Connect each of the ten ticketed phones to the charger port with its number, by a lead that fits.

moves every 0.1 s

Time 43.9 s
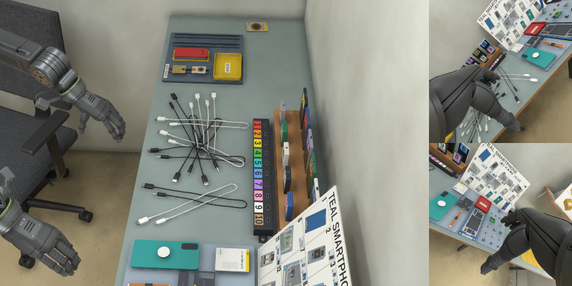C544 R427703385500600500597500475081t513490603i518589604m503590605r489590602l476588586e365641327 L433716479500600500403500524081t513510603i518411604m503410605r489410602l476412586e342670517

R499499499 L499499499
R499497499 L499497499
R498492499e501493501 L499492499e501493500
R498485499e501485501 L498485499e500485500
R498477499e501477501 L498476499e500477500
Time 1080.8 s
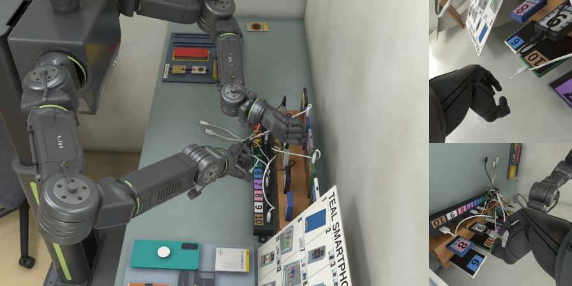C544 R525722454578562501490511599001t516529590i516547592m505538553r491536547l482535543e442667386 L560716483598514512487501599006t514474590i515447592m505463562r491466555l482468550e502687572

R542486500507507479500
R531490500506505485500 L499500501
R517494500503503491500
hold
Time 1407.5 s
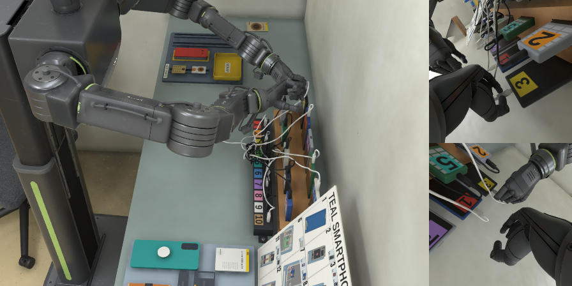C544 R562716510596514478522501597009t514524590i515555591m505536563r492534556l482533550e491670436 L570729540596527494506499600002t514472591i515453592m506462553r491464547l482465543e475701614

Li502508496
Lt501491496i502509495
Lt501490496i502510495
L499500500t502489495i501511494
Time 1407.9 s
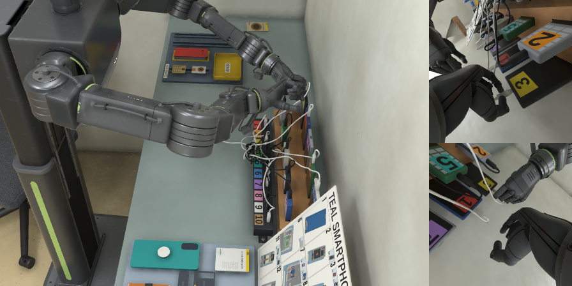C544 R562716510596514478522501597009t514524590i515555591m505536563r492534556l482533550e491670436 L570729540596527494506499600001t514472591i517453593m506462553r491464547l482465543e475701614

Lt502488494i501512493
Li500513492
Lt502491496i501510494
Lt502494497i502507496
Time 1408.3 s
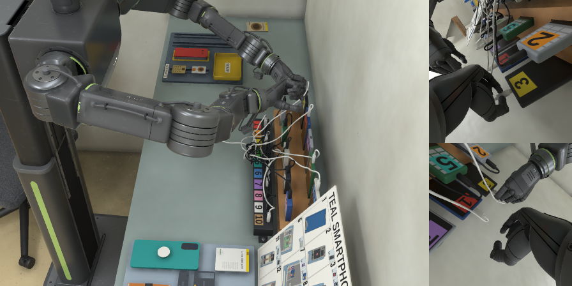C544 R562716510596514478522501597009t514524590i515555591m505536563r492534556l482533550e491670436 L570730540596527494506499600001t514471591i515453593m506462553r491464547l482465543e475701614

hold
hold
Lt501493497
Lt501490495i500510494
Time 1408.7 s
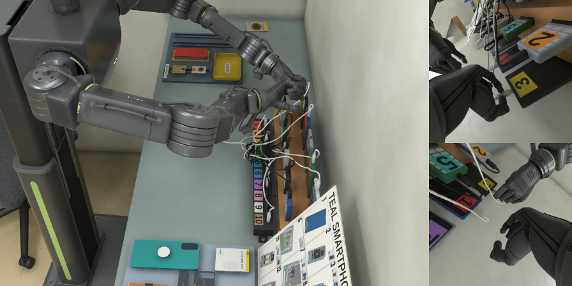C544 R562716510596514478522501597009t514524590i515555591m505536563r492534556l482533550e491670436 L570730540596527494506499600001t514471591i517453593m506462553r491464547l482465543e475701614

Lt502485492i502514490
L499499500t503484491i503516489
Lt502488494i502512493
hold
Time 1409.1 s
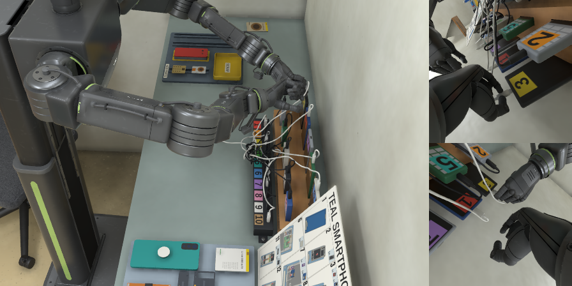C544 R562716510596514478522501597009t514524590i515555591m505536563r492534556l482533550e491670436 L570729540596527494506499600001t514471591i517453593m506462553r491464547l482465543e475701614

L498500500500503500500
L498501500500504500500t502487493i501514491
L499501500500500500500t503484491i501516489
L499501500500494500500t504482490i502518487
